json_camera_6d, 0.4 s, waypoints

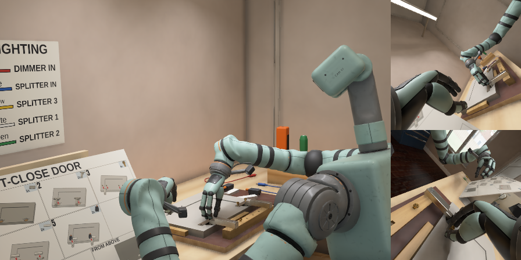R 49 241 1329, -2 100 9, -60 6 -80, 18, tips 13 25 105, 17 55 106, 4 54 106. L -60 181 1130, 13 66 74, -12 75 -65, 22, tips 13 -22 104, 18 -56 105, 4 -57 106. Base. Camera 490, -2 -99 -15
{"right": {"position": [0.049, 0.241, 1.329], "rotation": [0.802, 0.072, -0.592, -0.596, 0.060, -0.800], "gripper": 0.018, "thumb": [0.013, 0.025, 0.105], "index": [0.017, 0.055, 0.106], "middle": [0.004, 0.054, 0.106]}, "left": {"position": [-0.060, 0.181, 1.130], "rotation": [0.983, 0.006, -0.182, -0.125, 0.749, -0.651], "gripper": 0.022, "thumb": [0.013, -0.022, 0.104], "index": [0.018, -0.056, 0.105], "middle": [0.004, -0.057, 0.106]}, "base": [0.000, 0.000, 0.000]}

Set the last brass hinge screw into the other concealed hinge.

{"right": {"position": [0.049, 0.237, 1.328], "rotation": [0.799, 0.071, -0.597, -0.601, 0.060, -0.797], "gripper": 0.017, "thumb": [0.012, 0.025, 0.105], "index": [0.017, 0.054, 0.105], "middle": [0.004, 0.054, 0.106]}, "left": {"position": [-0.060, 0.181, 1.130], "rotation": [0.983, 0.005, -0.182, -0.124, 0.749, -0.651], "gripper": 0.022, "thumb": [0.013, -0.022, 0.105], "index": [0.018, -0.056, 0.105], "middle": [0.004, -0.057, 0.106]}, "base": [0.000, 0.000, 0.000]}
